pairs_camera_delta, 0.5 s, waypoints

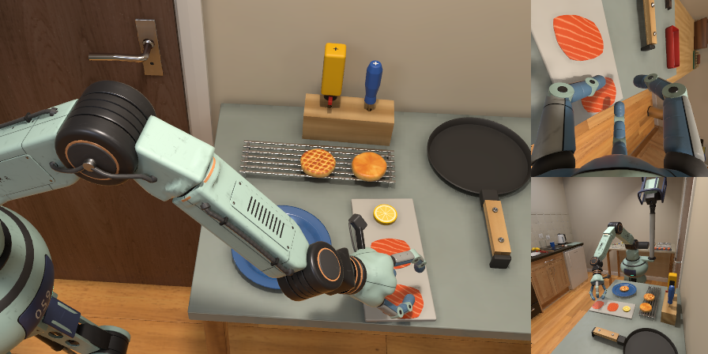R 239 176 1120, 70 16 70, 66 23 -71, 47, tips 0 -31 146, 27 16 147, -28 16 147. Base. Camera 1039, 0 -65 -76

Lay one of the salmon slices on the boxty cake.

position x=+8 y=+8 z=-4 rotation rx=+0.0 ry=+4.7 rz=+5.6 grip=-6 thumb thumb_x=+0 thumb_y=+0 thumb_z=+0 index index_x=-2 index_y=-1 index_z=+0 middle middle_x=+2 middle_y=+0 middle_z=+0
